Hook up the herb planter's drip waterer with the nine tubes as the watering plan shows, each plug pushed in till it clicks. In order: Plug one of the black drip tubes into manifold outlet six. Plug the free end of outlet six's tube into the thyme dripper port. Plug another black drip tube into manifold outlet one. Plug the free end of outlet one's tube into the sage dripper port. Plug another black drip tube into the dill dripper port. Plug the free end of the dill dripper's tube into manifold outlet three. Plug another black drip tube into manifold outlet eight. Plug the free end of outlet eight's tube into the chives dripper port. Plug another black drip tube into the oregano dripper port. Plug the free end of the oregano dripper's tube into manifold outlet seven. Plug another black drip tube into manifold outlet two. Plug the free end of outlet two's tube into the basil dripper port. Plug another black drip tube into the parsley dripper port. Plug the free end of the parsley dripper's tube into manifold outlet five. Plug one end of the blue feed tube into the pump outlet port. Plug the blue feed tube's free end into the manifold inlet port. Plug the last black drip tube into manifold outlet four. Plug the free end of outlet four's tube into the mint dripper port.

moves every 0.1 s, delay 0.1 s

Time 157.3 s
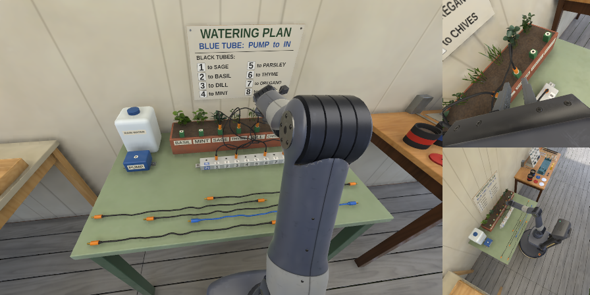C541 R557605415533574559588499452025e537537298 E494541

R496488475490484505500
R497491474489484504500
R499493472489484504500
R501495472489485503500
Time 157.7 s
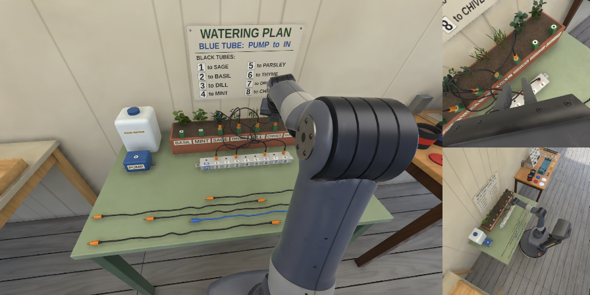C541 R555600404515584552596499474025e539534289 E494541

R502498472490485502500
R504500472489485502500
R507502473489485501500
R510504474489484500500
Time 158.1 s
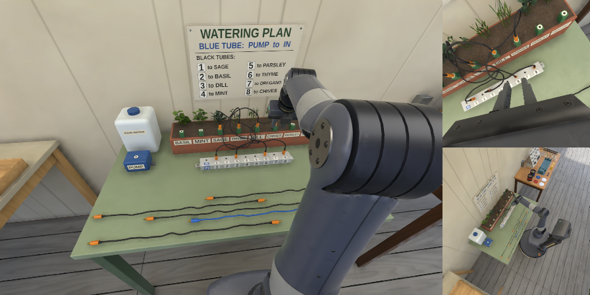C541 R557600391502592540600500497025e541533285 E494541

R513507475489484499500
R515508478489485499500
R518510480489485498500
R520511484489485497500
